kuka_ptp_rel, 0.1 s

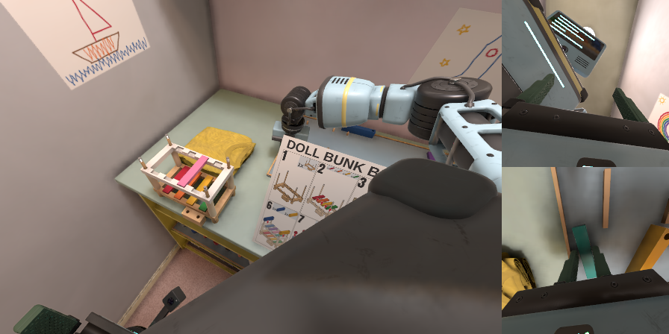R joints 102 56 -99 83 -94 72 75, 529 -400 27, 0 0 -100, -73 -68 0, 27. L joints 1 6 -28 126 164 -72 26, 225 92 306, 0 -20 98, 77 63 13, 110. Torso joints 442. Base. Head -30 50. Camera 161 -39 550, 56 -32 -77, -50 -87 0

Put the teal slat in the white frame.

R: PTP_REL {A1 -0.16, A2 -0.09, A3 -0.02, A4 -0.16, A5 -0.03, A6 -0.16, A7 -0.06}
